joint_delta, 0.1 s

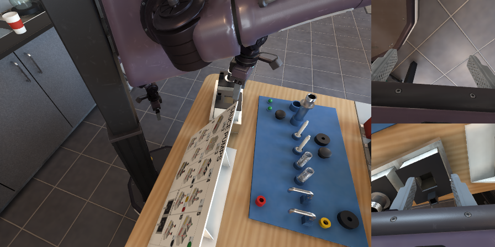R joints 113 29 -121 134 -63 2 61, 308 -101 992, 0 0 -100, -78 -63 0, 54. L joints -38 4 16 68 -15 -31 -3, 60 330 544, 0 0 -100, 0 100 0, 110. Torso joints 810. Base. Camera -48 -532 1478, 20 59 -78, 93 -36 -3

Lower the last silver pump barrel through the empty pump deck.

R501507495488501504478500 B500500500
